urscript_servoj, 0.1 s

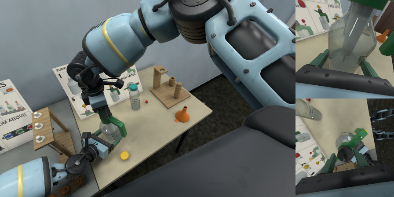R joints 134 0 -131 82 -55 58 152, 499 2 971, 1 0 -100, -100 -2 -1, 56. L joints 81 31 -113 96 -47 -27 -63, 494 4 804, 59 -72 -36, -77 -63 1, 91. Torso joints 466. Base. Head -24 47. Camera 147 -32 1384, 62 -28 -74, -41 -91 0
servoj([2.3323, -0.0080, -2.2782, 1.4350, -0.9553, 1.0119, 2.6527]) # right
rq_move(126) # right
servoj([1.4057, 0.5393, -1.9653, 1.6735, -0.8175, -0.4780, -1.0908]) # left
rq_move(44) # left
set_torso([0.466])
set_base([0.000, 0.000, 0.0000])
set_head([-0.4219, 0.8285])

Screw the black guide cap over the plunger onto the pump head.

servoj([2.2954, 0.0174, -2.2216, 1.4303, -1.0242, 1.0596, 2.3086]) # right
servoj([1.4031, 0.5396, -1.9629, 1.6727, -0.8217, -0.4776, -1.0884]) # left
rq_move(59) # left
set_head([-0.4206, 0.8287])
